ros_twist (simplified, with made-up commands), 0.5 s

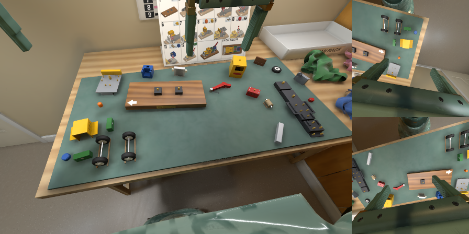R 432 -148 280, 0 0 -100, 1 100 0, 110. L 467 274 302, 0 0 -100, 1 100 0, 110. Base. Head -10 55. Camera 165 -13 435, 57 -10 -82, -17 -98 0

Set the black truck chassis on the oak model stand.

right_twist: {linear: {x: 0.009, y: -0.155, z: -0.006}, angular: {x: 0.00, y: 0.00, z: -1.31}}
right_gripper: {position: 0.064}
left_twist: {linear: {x: -0.036, y: 0.121, z: -0.020}, angular: {x: 0.01, y: 0.00, z: -1.26}}
left_gripper: {position: 0.100}
cmd_vel: {linear: {x: 0.000, y: 0.000}, angular: {z: 0.000}}
head: {pan: 0.00, tilt: 0.00}
